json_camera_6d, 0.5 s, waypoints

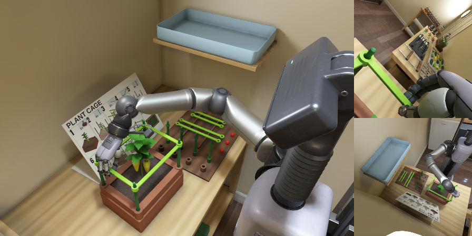R -198 159 816, -5 80 60, -58 46 -67, 10, tips 12 28 105, 19 51 106, 6 51 106, -8 29 53. Base. Camera 1657, 1 -76 -65
{"arm": {"position": [-0.198, 0.159, 0.816], "rotation": [0.814, 0.380, -0.440, -0.579, 0.464, -0.670], "gripper": 0.010, "thumb": [0.012, 0.028, 0.105], "index": [0.019, 0.051, 0.106], "middle": [0.006, 0.051, 0.106], "ring": [-0.008, 0.029, 0.053]}, "base": [0.000, 0.000, 0.000]}

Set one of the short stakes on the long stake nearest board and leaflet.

{"arm": {"position": [-0.196, 0.085, 0.752], "rotation": [0.814, 0.379, -0.440, -0.579, 0.465, -0.670], "gripper": 0.016, "thumb": [0.012, 0.025, 0.105], "index": [0.020, 0.054, 0.106], "middle": [0.005, 0.054, 0.106], "ring": [-0.008, 0.034, 0.055]}, "base": [0.000, 0.000, 0.000]}
